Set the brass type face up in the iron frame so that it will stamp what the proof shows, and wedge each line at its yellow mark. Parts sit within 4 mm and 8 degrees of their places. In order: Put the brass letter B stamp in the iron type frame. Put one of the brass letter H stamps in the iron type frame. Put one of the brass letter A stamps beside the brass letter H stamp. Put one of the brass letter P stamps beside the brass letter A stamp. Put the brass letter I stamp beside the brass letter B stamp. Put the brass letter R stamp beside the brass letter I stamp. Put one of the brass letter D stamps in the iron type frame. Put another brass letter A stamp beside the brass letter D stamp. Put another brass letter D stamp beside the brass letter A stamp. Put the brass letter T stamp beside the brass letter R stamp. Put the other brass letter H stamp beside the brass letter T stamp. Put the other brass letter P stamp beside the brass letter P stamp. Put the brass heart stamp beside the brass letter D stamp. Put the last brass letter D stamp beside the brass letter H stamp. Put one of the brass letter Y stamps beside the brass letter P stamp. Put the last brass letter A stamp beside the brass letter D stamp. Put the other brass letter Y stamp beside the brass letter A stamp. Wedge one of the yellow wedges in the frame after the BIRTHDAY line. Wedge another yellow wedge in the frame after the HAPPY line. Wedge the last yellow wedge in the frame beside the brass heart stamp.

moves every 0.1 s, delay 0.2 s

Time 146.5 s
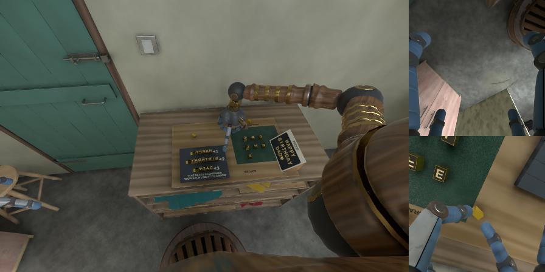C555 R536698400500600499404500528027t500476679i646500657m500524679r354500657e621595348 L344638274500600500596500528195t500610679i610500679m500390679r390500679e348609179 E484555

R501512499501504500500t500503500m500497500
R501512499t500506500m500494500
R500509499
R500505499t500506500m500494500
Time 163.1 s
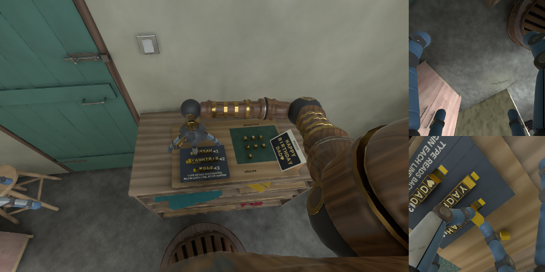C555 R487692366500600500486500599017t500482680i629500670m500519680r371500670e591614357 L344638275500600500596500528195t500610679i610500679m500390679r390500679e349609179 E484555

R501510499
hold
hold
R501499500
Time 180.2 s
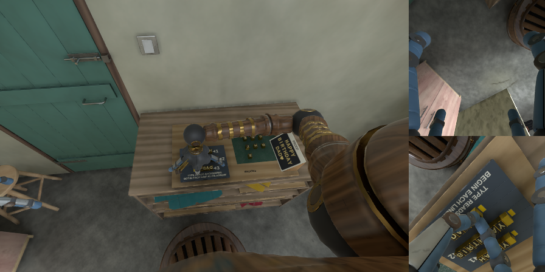C555 R491698342500600500489500599000t500493679i630500670m499508679r371500670e595622351 L344638275500600500596500528195t500610679i610500679m500390679r390500679e348609180 E484555

R502500499t500490500i513500490m501508500r488500492
R502498499t500481502i512500491m500515500r484500488
R501497499t500485500m500514500r488500491
R501497499i505500496r493500494
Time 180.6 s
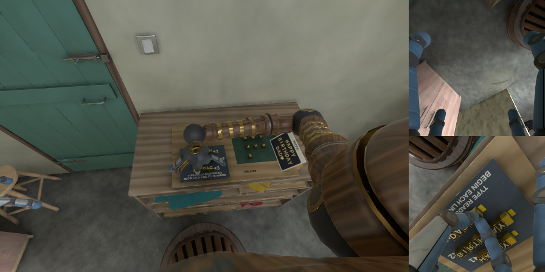C555 R491698341501600500489500599002t500489679i634500668m500510678r364500665e595622351 L344638275500600500596500528195t500610679i610500679m500390679r390500679e348609180 E484555

Ri505500496
R501501500i505500495
R501504500
R501507499t500503500m500498500
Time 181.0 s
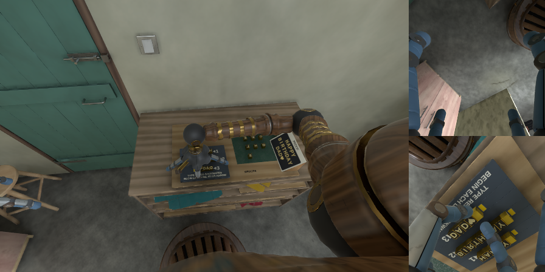C555 R491697341501600500489500599026t500477679i641500662m500522678r355500658e595622351 L344638275500600500596500528195t500610679i610500679m500390679r390500679e348609179 E484555

R501508499t500505500m500496500
R501507499
R501504499t500505500m500495500
Rt500499500m500495500
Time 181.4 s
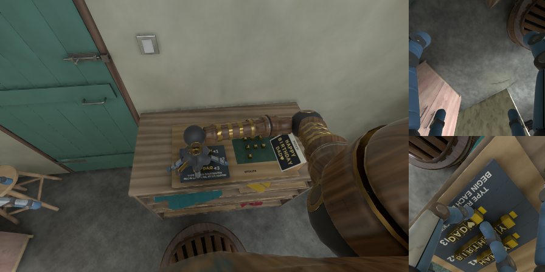C555 R491700341501600500489500599021t500480679i641500662m500521679r354500658e595623350 L344638275500600500596500528195t500610679i610500679m500390679r390500679e348609179 E484555

Rt500502499i504500496m500497499r502500501
Ri502500498m500498498r504500504
Ri502500499r505500505
Rr505500504
R501498500i502500498r502500502
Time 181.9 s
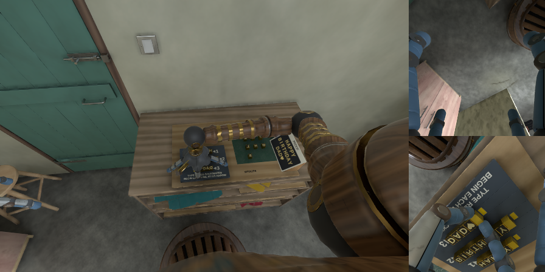C555 R491701341501600500489500599019t500480679i640500663m500519679r356500659e595624350 L344638275500600500596500528195t500610679i610500679m500390679r390500679e348609179 E484555

Ri499500500r501500500
Ri497500502r502500501
Ri497500503r501500500
hold
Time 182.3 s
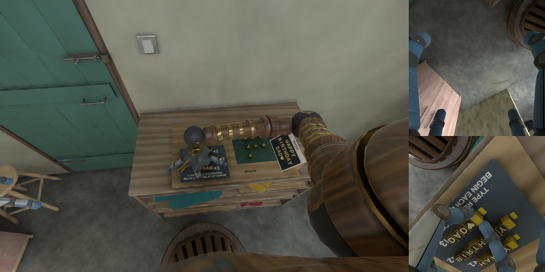C555 R491700341501600500489500599019t500480679i642500661m500519679r359500662e595624350 L344638275500600500596500528195t500610679i610500679m500390679r390500679e348609179 E484555

Rt500502499m500499499r495500496
Rt500501500i501500499m500499500r497500498
R501500499t500499500i504500496m500501500r499500499
Rt500499500m500502500
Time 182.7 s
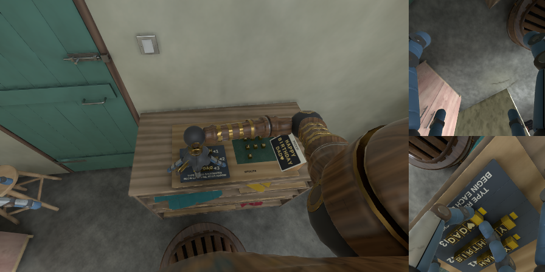C555 R491700341501600500489500599019t500480679i639500664m500519679r365500667e595624350 L344638275500600500596500528195t500610679i610500679m500390679r390500679e348609179 E484555

R501498499t500500499i503500498m500501500
R501492500t500499500i502500498r502500502
R502486500t500496500i503500498m500504500r503500503
R502480499t500490500i503500497m500509500r496500497e500491506
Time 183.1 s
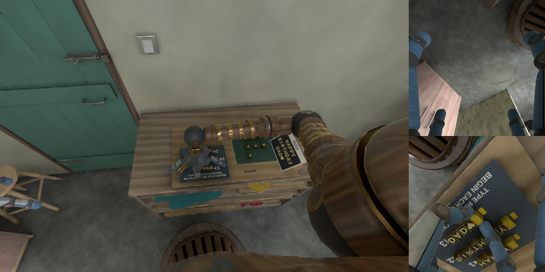C555 R491700341501600500489500599022t500479679i638500665m500521679r365500666e594624350 L344638275500600500596500528195t500610679i610500679m500390679r390500679e348609179 E484555

R502474499t500486500i504500496m500515500r492500494e500489507
R505463499t500485500i505500496m500516501r490500492e503485508
R510453499r491500492e507481508
R512449498i503500498m500507500e508479509
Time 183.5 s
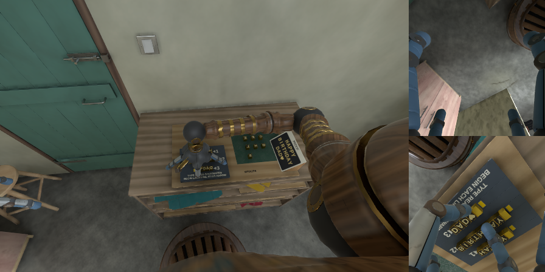C555 R492692341500600500489500599037t500471679i641500662m500528678r364500666e595620352 L344638275500600500596500528195t500610679i610500679m500390679r390500679e348609179 E484555

R512451498r497500497e506479509
R507470498r495500496
R503491499r495500496
R501500499
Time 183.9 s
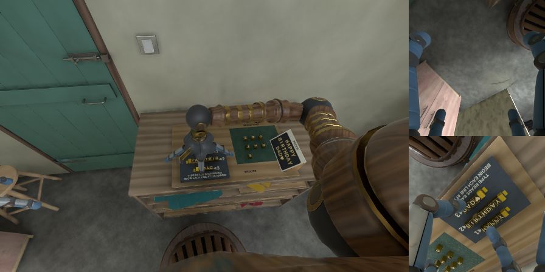C555 R496670341500600501489499599059t500461679i645500658m500539679r358500661e598611355 L344638275500600500596500528195t500610679i610500679m500390679r390500679e348609179 E484555

Rr499500499
hold
hold
hold
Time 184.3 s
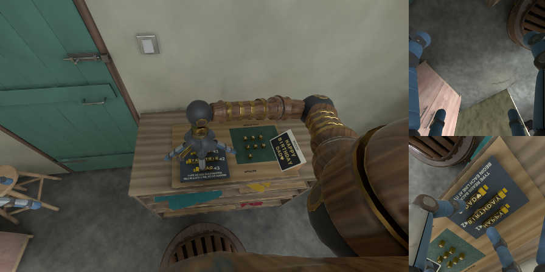C555 R496668340500600500489500599060t500460679i646500658m500540679r355500658e598610356 L344638275500600500596500528195t500610679i610500679m500390679r390500679e349609179 E484555

hold
hold
hold
hold
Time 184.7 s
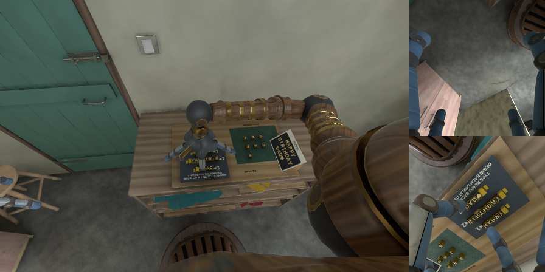C555 R496668340501600500489500599060t500460679i646500658m500540679r355500659e598610356 L344638275500600500596500528195t500610679i610500679m500390679r390500679e348609179 E484555

hold
hold
hold
hold
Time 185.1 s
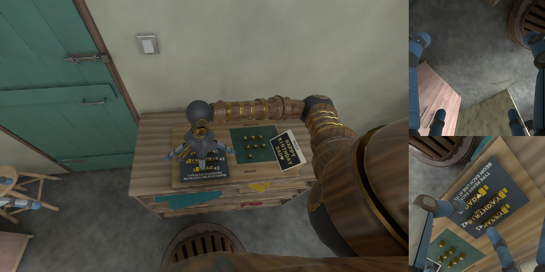C555 R496668340501600500489500599060t500460679i646500658m500540679r355500659e598610356 L344638275500600500596500528195t500610679i610500679m500390679r390500679e348609179 E484555

done
